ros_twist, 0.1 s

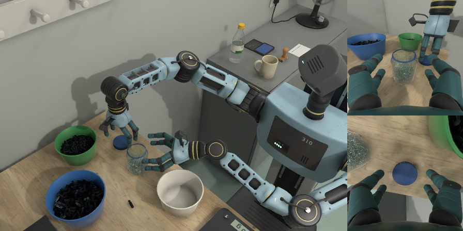R 509 -481 46, 0 0 -100, 26 -97 0, 84, tips 19 -50 131, 19 51 131, -19 51 131, -19 -51 131. L 508 -320 92, 60 -77 -21, -79 -62 1, 90, tips 19 53 131, 19 -53 131, -19 -53 131, -19 53 131. Camera 942 192 917, -52 -49 -70, -70 71 2

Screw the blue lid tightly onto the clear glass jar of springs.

right_twist: {linear: {x: -0.001, y: 0.001, z: -0.060}, angular: {x: 0.00, y: 0.00, z: 0.00}}
right_gripper: {position: 0.076}
right_thumb: {thumb_x: 0.000, thumb_y: 0.017, thumb_z: 0.000}
right_index: {index_x: 0.000, index_y: -0.015, index_z: 0.000}
right_middle: {middle_x: 0.000, middle_y: -0.015, middle_z: 0.000}
right_ring: {ring_x: 0.000, ring_y: 0.011, ring_z: 0.000}
left_twist: {linear: {x: 0.042, y: -0.057, z: -0.087}, angular: {x: 0.00, y: 0.00, z: 0.00}}
left_gripper: {position: 0.091}
left_thumb: {thumb_x: 0.000, thumb_y: 0.000, thumb_z: 0.000}
left_index: {index_x: 0.000, index_y: 0.000, index_z: 0.000}
left_middle: {middle_x: 0.000, middle_y: 0.000, middle_z: 0.000}
left_ring: {ring_x: 0.000, ring_y: 0.000, ring_z: 0.000}
